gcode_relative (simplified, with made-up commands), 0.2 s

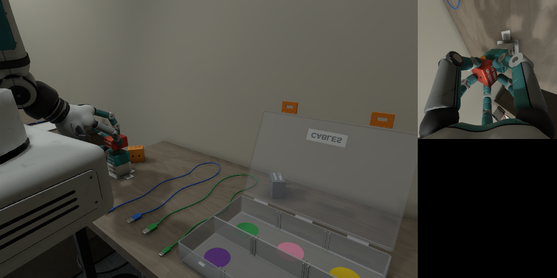R 431 285 865, 71 -8 -70, -10 97 -21, 45, tips 0 -32 145, 28 -9 144, 17 24 145, -19 25 145, -27 -8 144. Base. Camera 14 -338 1120, 77 54 -35, 56 -83 -4

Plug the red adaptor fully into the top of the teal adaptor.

G91 G1 X-0.4 Y0.2 Z-4.5 A0.0 B0.0 C0.0 S30.3
